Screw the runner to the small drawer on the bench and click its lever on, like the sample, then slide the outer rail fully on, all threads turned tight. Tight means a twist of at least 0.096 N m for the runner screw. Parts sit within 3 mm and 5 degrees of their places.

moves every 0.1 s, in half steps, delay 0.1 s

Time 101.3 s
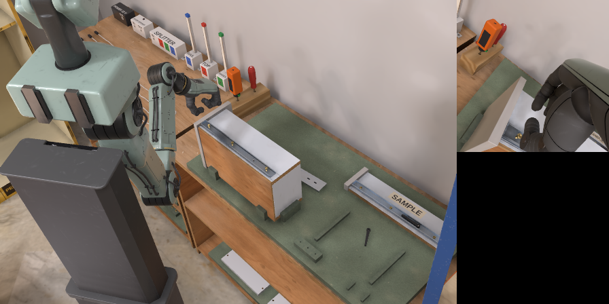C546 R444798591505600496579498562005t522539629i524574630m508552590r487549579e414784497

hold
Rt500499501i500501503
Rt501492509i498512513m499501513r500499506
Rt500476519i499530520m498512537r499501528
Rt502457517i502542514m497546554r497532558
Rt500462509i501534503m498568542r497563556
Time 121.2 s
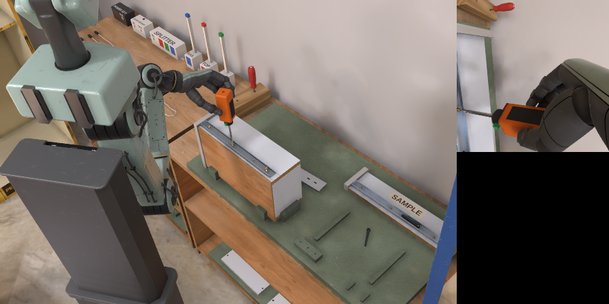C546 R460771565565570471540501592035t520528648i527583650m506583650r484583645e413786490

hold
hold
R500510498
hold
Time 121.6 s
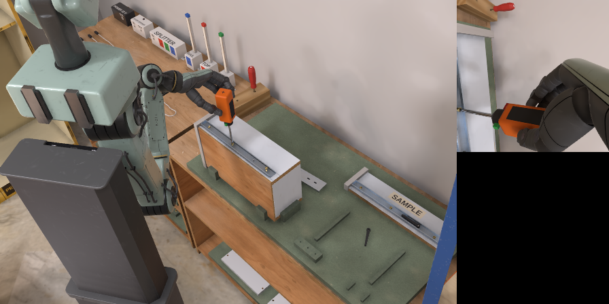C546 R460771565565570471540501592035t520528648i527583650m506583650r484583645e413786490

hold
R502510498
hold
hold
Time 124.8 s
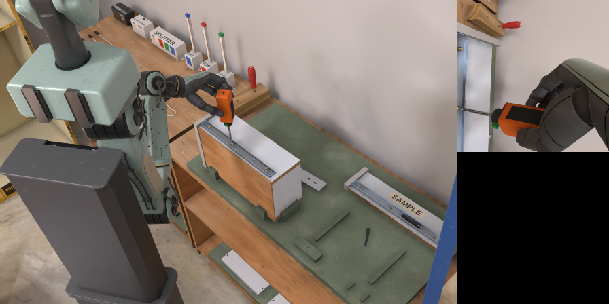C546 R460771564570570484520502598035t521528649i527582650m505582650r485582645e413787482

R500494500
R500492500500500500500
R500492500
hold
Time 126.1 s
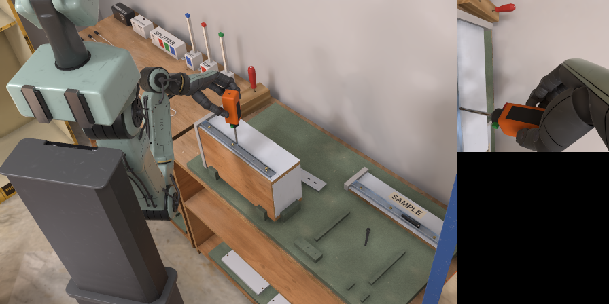C546 R469767555565570471540502592035t521528649i527582650m506582650r485582645e415787486

R559492446498542500500
R559492446498542500500
R556492449498540498500
R552494452498536498500
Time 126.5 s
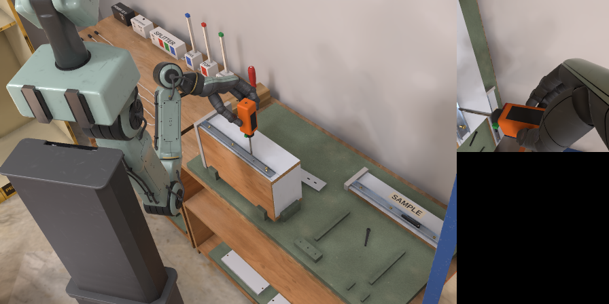C546 R481765542553570452566503575035t521528649i527582650m506583650r485583646e419786491

R539500464500526498500
R526506477500518498500
R510506490
hold
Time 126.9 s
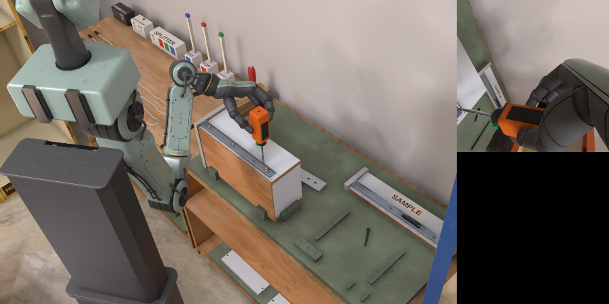C546 R489766534543570443578502562035t520528649i527582650m506583650r485583646e421785491

hold
R500498500
hold
R502502500
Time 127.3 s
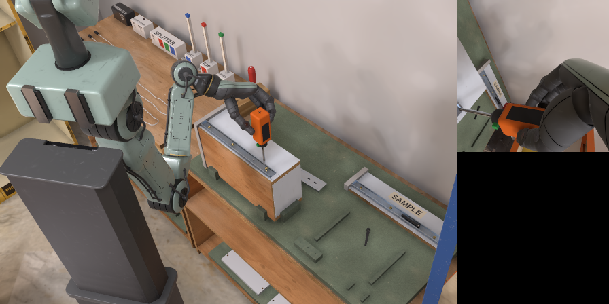C546 R489766534544569443578502562035t520528649i527582650m506583650r485583646e421785491

R502506500
R500506500500500498500
R498506500
R498506500
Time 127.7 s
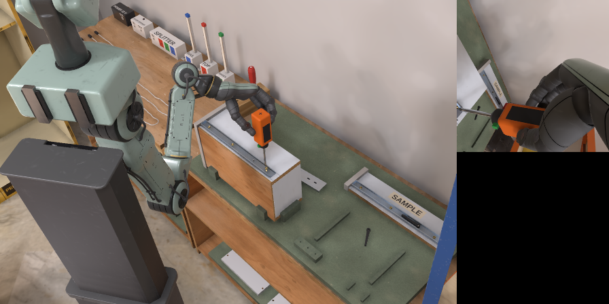C546 R489768534544569443578501562035t520528649i527582650m506583650r485583646e420786490

R500508500
R500508500
R500506500
R500506500
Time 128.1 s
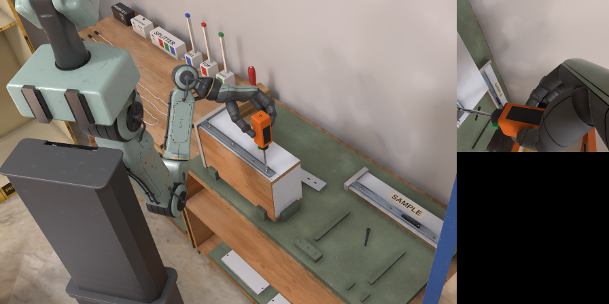C546 R489770534544569443578501562035t520528649i527582650m506583650r485583645e420786488

R498508500
R498508500
R500508500t503542484i499475492r500495499
hold
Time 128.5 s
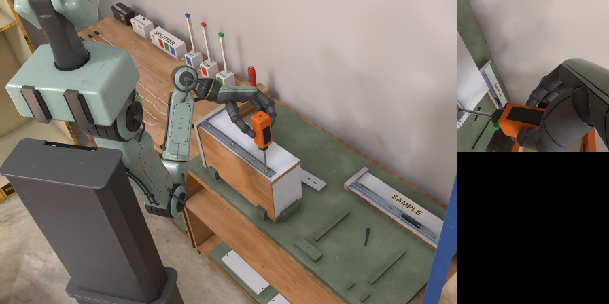C546 R489770534545569443578500562035t519528648i527582650m506583650r485583646e420786488

R500508500
R500508498
R500508498
hold
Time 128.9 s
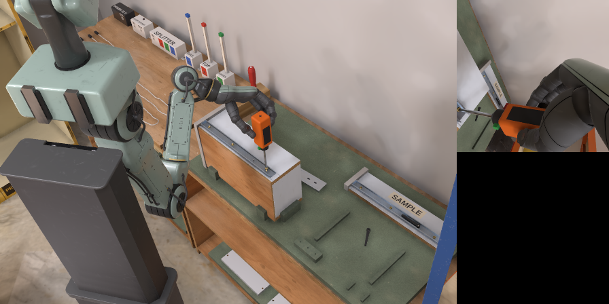C546 R489770534545569443578500562035t519528648i526582650m505583650r484583646e420786488

R502508500
hold
R500508500
R500508498
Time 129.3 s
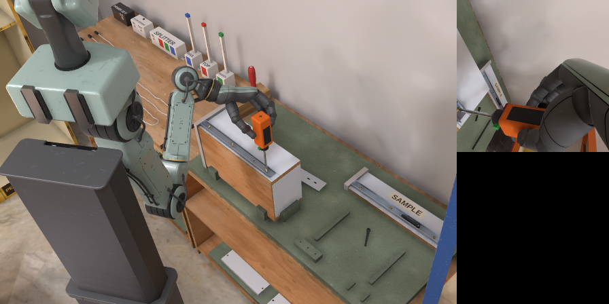C546 R489770535545569443578501562035t519528648i526582650m505583650r484583646e420786488

R500508498
hold
R500508498
hold
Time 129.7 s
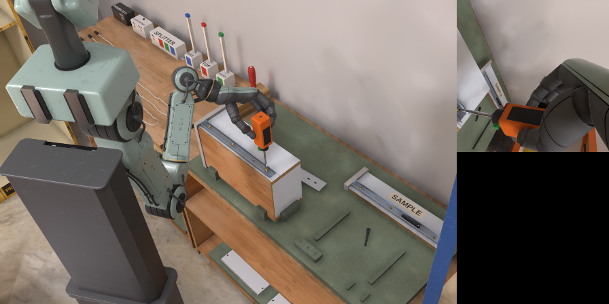C546 R489771534545569443578500562035t519528648i526582650m505583650r484583646e420786487

R500508500
R500510500
hold
hold
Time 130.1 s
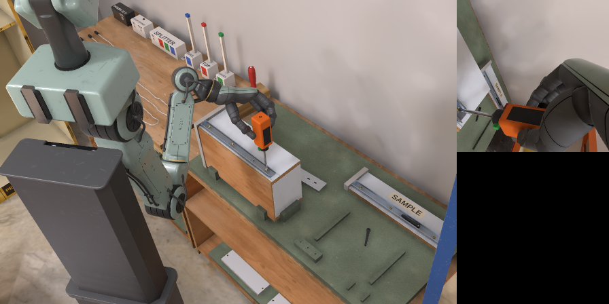C546 R489771535545569443578500562035t519528648i526582650m505583650r484583646e419786487

hold
R502508498
hold
R500508498
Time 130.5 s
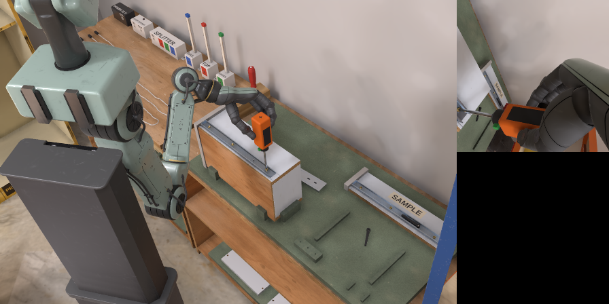C546 R489771535545569443578500562035t519528648i526582650m505583650r484583646e419786487

R500510498
hold
hold
hold
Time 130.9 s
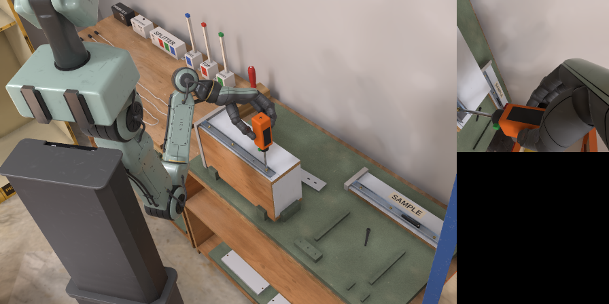C546 R489772534545569443578500562035t519528648i526582650m505583650r484583646e419787487

R500510498
hold
Rt505542484
hold
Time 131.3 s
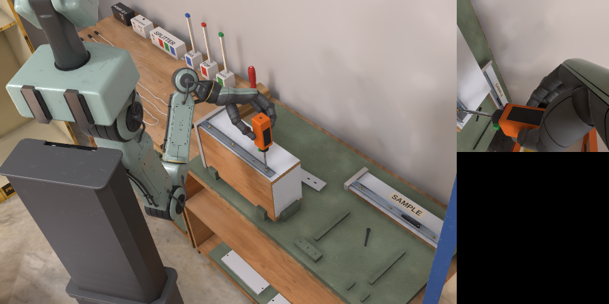C546 R489772534545569443578500562035t519528648i526582650m505583650r484583646e419787486

R502508500
hold
hold
hold
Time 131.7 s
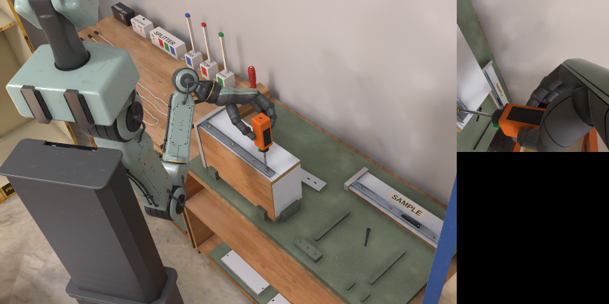C546 R489772535545569443578501562035t520528648i526582650m505583650r484583646e419787486

R500506498
hold
hold
R500502498
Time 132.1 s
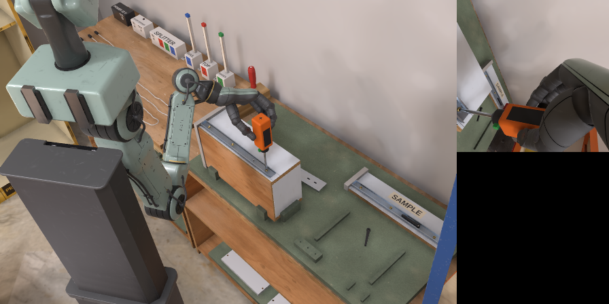C546 R489772535545569443578501562035t519528648i526582650m505583650r484583646e419787486

R500498498
R500496498
R500494498
R498494498500496500500
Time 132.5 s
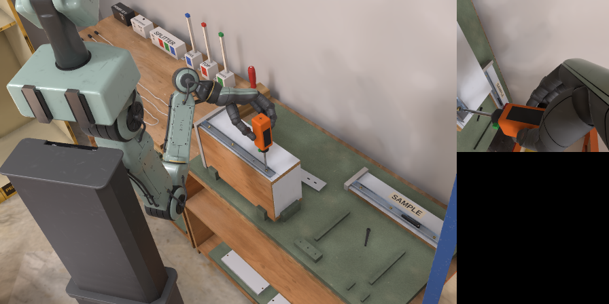C546 R489772534545569443578501563035t521528649i526582650m506583650r484582646e419787486

R498492500500490500500
R496492499500486500500
R497492497500486498500
R497498497500486500500
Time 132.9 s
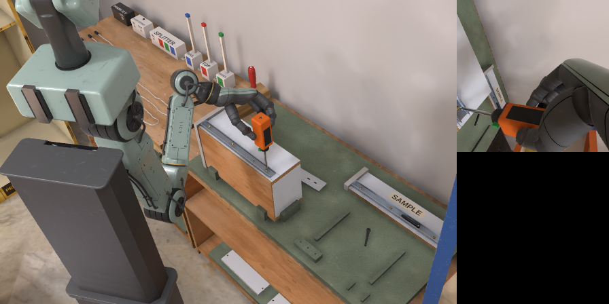C546 R489771534550569448572501570035t521528649i526582650m506582650r484582645e418787483

R497498497500486500500
R497498497500486500500
R497498497500488500500
R498496498500494500500t501541485m500488496r500495499
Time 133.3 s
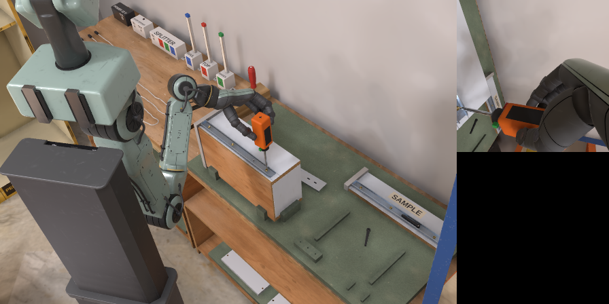C546 R488771534555569453564501577035t521528649i526583650m506582650r484582645e417788479

R500494500
R500492502
R500492500
hold
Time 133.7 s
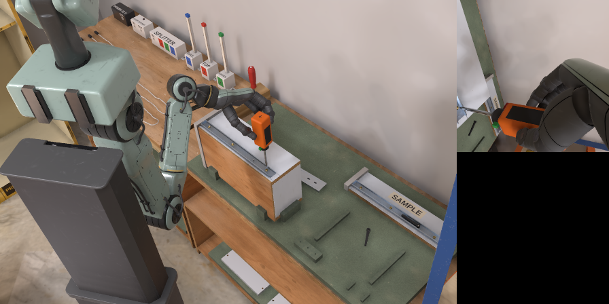C546 R488769534555569454564501577035t521528649i526582650m505582650r484581646e417788480

hold
hold
R495484515500494500500
R490472537500490500500
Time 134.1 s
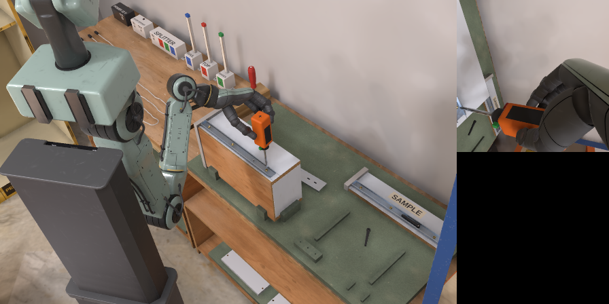C546 R488768535556569455562501578035t521528649i526582650m505582650r484581646e418787481

R483478568498484500500
R478490591498476500500
R474494601500472500500t500541485i501475492
R473496603500472500500
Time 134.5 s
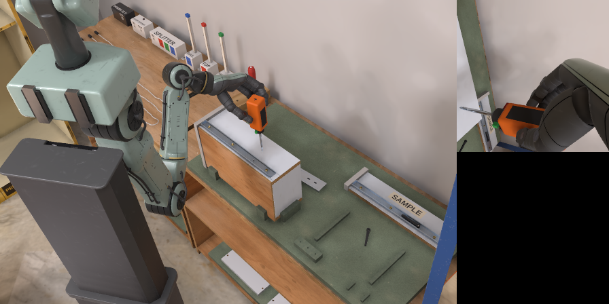C546 R484765553562569463549502587035t521528649i527582650m505582650r484582646e420785492

R474496601500472500500
R475496601502472500500
R475496601502472502500t499540485i499476492
R473498603502472502500
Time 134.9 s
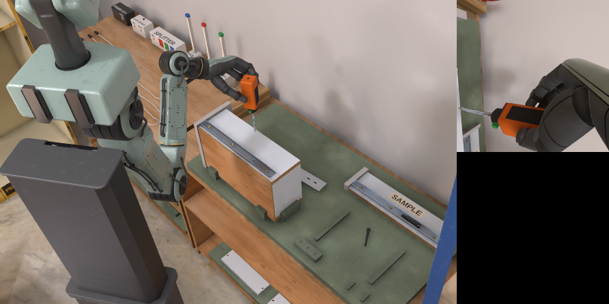C546 R479765576568569476530503595035t521528649i528582650m505582650r484582646e420782502

R475502603502472500500
R475506601502472500500
R476516599502470500500
R477526595500470500500
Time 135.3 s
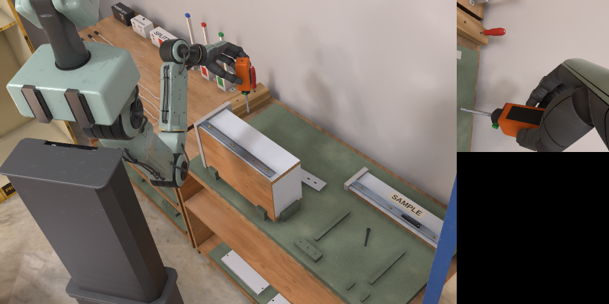C546 R474767599571569491510503599035t521528649i527582650m505582650r484582646e421779511

R477538593500470500500
R478546591502470500500
R479550587502472500500
R479552585502472500500
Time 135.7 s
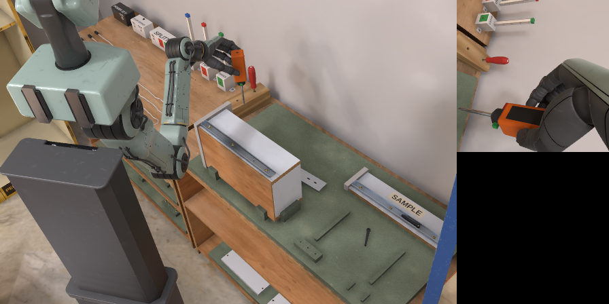C546 R470776620572569505489504599035t521528649i527582650m505582650r484582646e421776516

R479554585502470500500
R481554586502470500500
R481554586502472502500
R481554586502472502500
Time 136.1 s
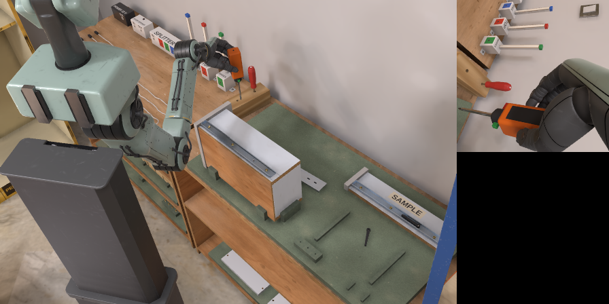C546 R466789640569570519469505595035t521528649i527582650m505582650r484582646e423773522

R481552586502470500500
R481552584502472500500
R483550576502474500500
R485548568502476502500
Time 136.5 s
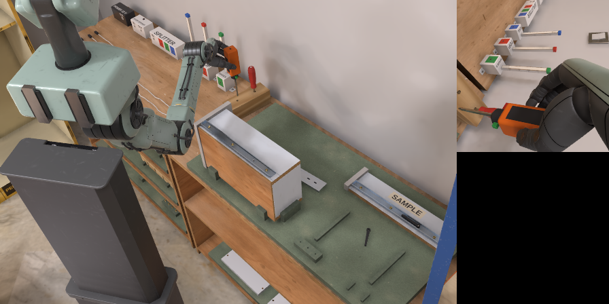C546 R461800659564569533451505587035t521528649i527582650m505582650r484582646e426765532

R492546547502484502500
R497546522502492500500
R499534504
R498514498
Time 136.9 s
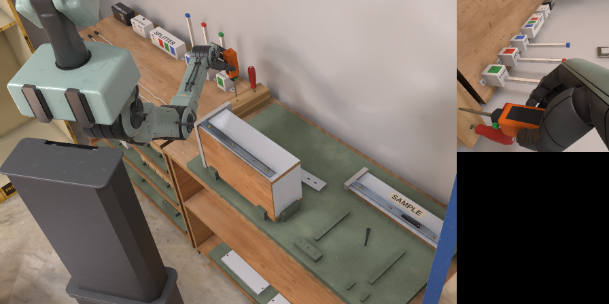C546 R460810666561570537444505583035t521528649i527582650m505582650r484582646e427760538

hold
hold
hold
hold
R504506501504500501500
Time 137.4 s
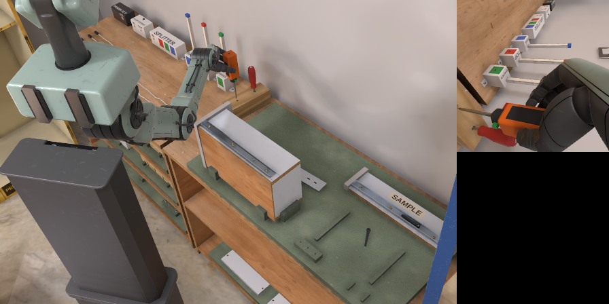C546 R460811666561570538444504583035t521528649i527582650m505582650r484582646e427760537

R506512501508500502500
R504518501
R502520500
R500524500
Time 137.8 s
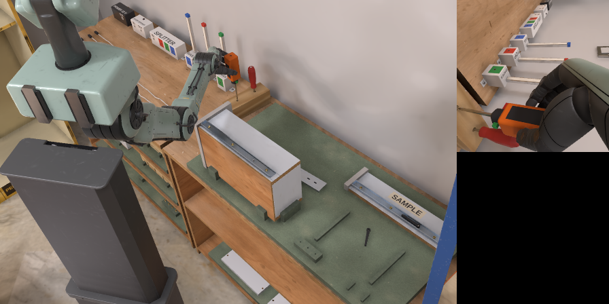C546 R461815667561569540444501583035t521528649i527582650m505582650r484582646e428760537

R498530500
R498536500
R498540500
R498542498
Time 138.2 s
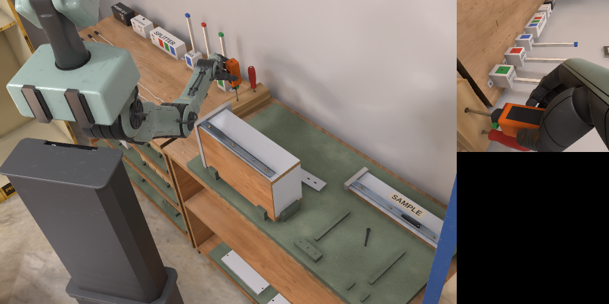C546 R461823667561569540444501583035t520528649i527582650m505582650r484582646e428758539

R498540500
R500530500
R500518500
R498506498
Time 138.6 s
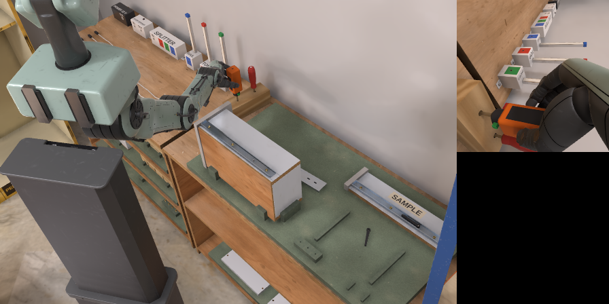C546 R461830667561569540444501583035t520528649i527582650m505582650r484582646e429754543

hold
R498498498
hold
R500500500t498531491i499482495m500491497r500495499
Rt499511498i500494499m500497499r500498500
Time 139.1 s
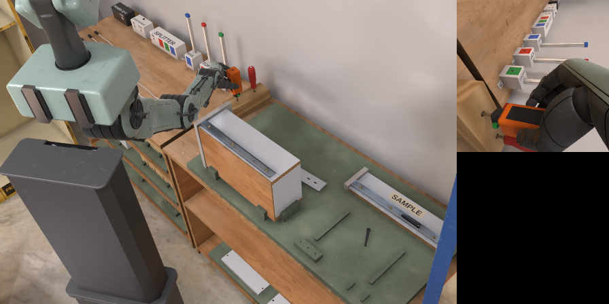C546 R461831667561569540444501583035t520528649i527582650m505582650r484582646e429754543

Rt500499500i501500500m500501500r500501500
Ri501501500
Ri500501500m500501500r500501500
Rt499500500i500501500m500501500r500501500
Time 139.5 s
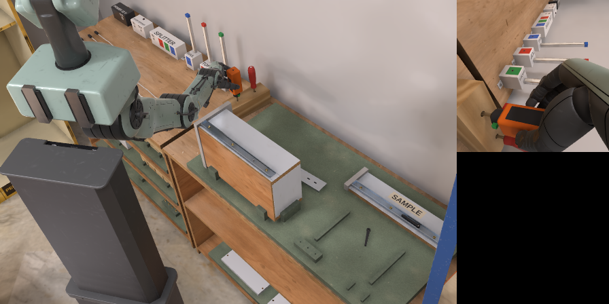C546 R461830667561569540444501583040t521525649i528584650m505584650r484584646e429754543

Rt499498500i500503500m500503500r500503500
Rt499494499i500507499m500506499r500506500
Rt499493500i500509500m500508500r500509499
Rt499493500i500509500m500510500r500510499
Rt500493500i500509500m500510500r500510500
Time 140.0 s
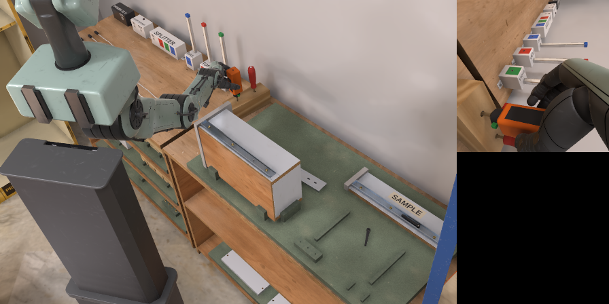C546 R461830667561569540444501583055t520519649i528593650m505592650r484592645e429754543

Ri500505500m500506500r500506500
Rt500498500m500502500
hold
R498498500
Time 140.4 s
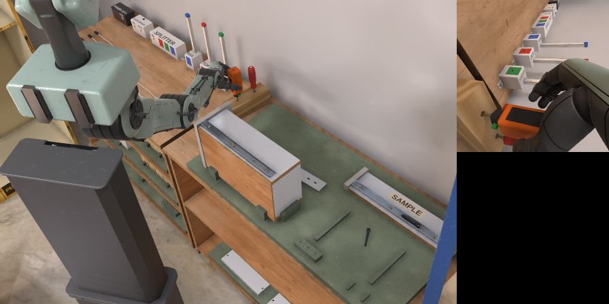C546 R461830667561569540444501583067t520513649i528599650m505599650r484599645e429754543

R489488493
R480476487
R472466479
R466458476
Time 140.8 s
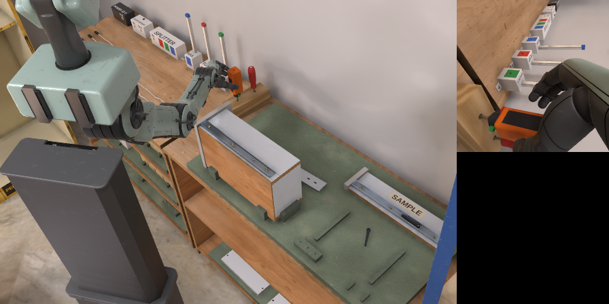C546 R457826664560569540444501583066t520514649i528599650m505599650r484599645e426762536

R467456472
R476450468
R487444464
R498434461
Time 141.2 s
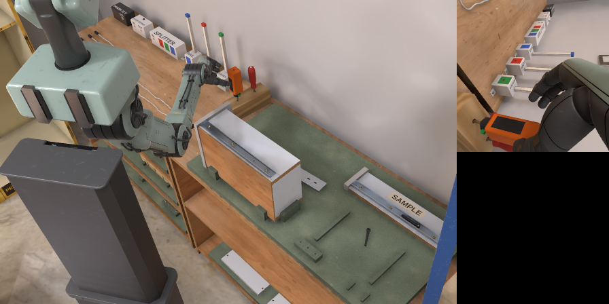C546 R451815657560569540444501583066t520514649i528599650m505599650r484599645e422770526

R510424453
R517426452
R516442463
R511464478
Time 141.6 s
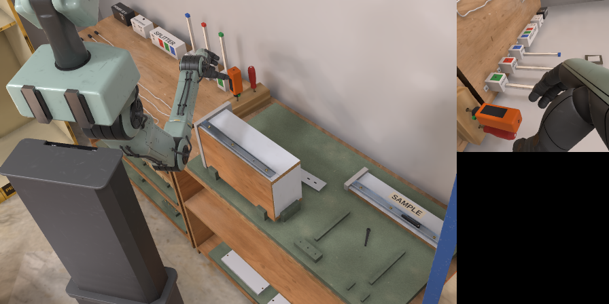C546 R453799647560569541444500583066t520514649i528599650m505599650r484599645e422775519

R506486491
hold
hold
hold
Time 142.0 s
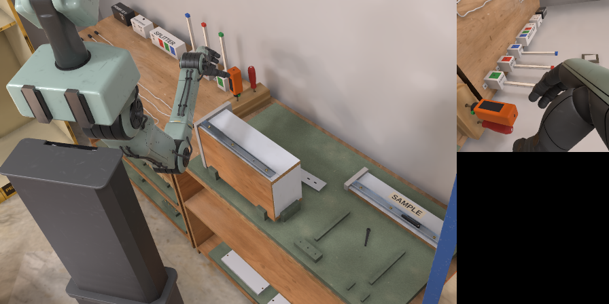C546 R454798646560569540444501583066t520514649i528599650m505599650r484599645e423775518

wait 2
Rt500498501i499503501m500495499r500499500
Rt500490501i497511501m501476488r500484495
Rt500481500i494518500m502459466r501459476
Rt500478498i494519498m502463449r502455453
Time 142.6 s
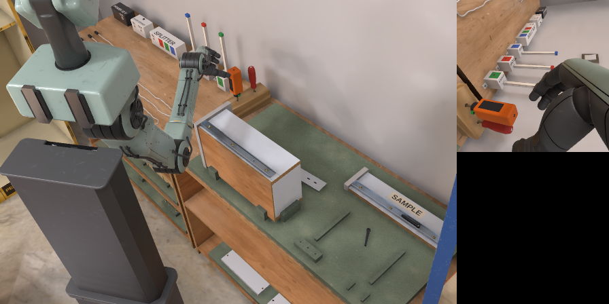C546 R454798646561569540444501583068t520507650i525608651m506581641r484587642e423775518

Rt500484498i495513497m502481461r502471444
Ri498506498m501495481
Rm500499493r501499485
Rm500500494r500500496
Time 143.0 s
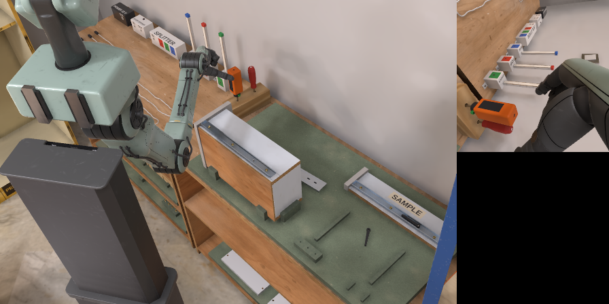C546 R454798646561569540444501583081t519487648i520622649m508552595r486548582e423775518

hold
hold
hold
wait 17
R516498481t500505501i500498500
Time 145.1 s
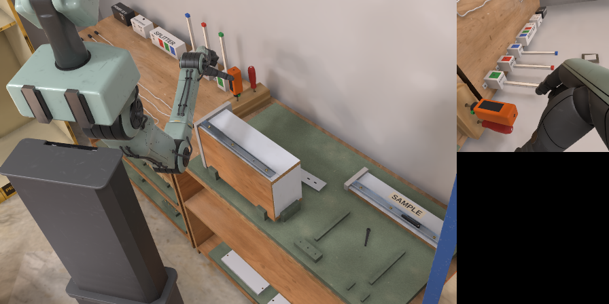C546 R454798646561569540444501583081t519487648i520622649m508552590r486548580e423775518

R536498459t500509501i500494501
R553498438500500502500t500511501i500493500
R564498424t500511500i500494499
R569498421t500510500i500495498
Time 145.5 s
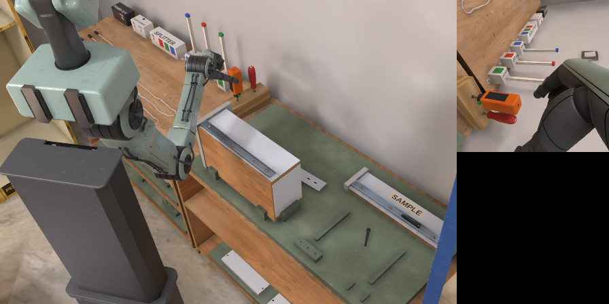C546 R462797636560569540444501583065t520498649i520613651m508552590r486548580e425779509

R571498420t500510500i500494499
R569500419t500509498i500493500
R569500419t500510491i499491495
R571498421t501511484i500490489
